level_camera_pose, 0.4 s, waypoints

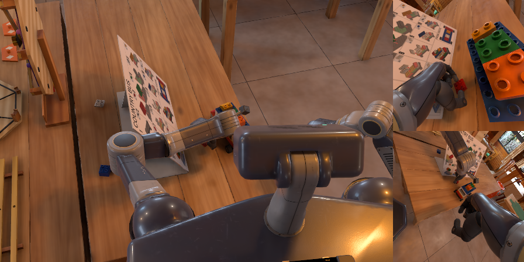R 313 927 688, 0 100 0, -81 0 59, 7, tips 18 31 107, 18 63 107, 7 43 74, -10 40 66, -21 39 60. L 22 1100 867, 0 100 0, 65 0 -76, 15, tips 18 -24 108, 17 -66 109, 7 -44 64, -9 -41 58, -21 -40 52. Base. Camera 1129, 0 77 64, 100 0 0
R578732422500600500419500559007t500500500i500500500m500500500r500500500l500500500 L506775467500600500565500424015t500500500i500500500m500500500r500500500l500500500 B500500500

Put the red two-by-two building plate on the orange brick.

Rm500501501 L506765467500600500540500408001t500487494i503516492m500499498r499499499l500499499
